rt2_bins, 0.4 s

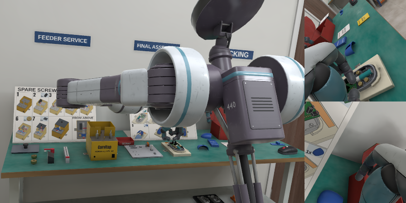R 867 -479 122, -10 -18 -98, 86 -50 0, 40, tips 21 16 153, 21 100 155, 9 54 93. L 652 -121 65, 19 -1 -98, -7 100 -3, 3, tips 24 -41 133, 27 -75 136, 9 -54 93. Base. Camera -741 604 563, 90 -39 -19, -38 -92 9

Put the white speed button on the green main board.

0 128 128 128 128 128 128 168 128 128 128 128 128 128 128 128 128 147 189 128 128 128 128 249 128 128 128 128 128 128 128 128 128 128 128 128
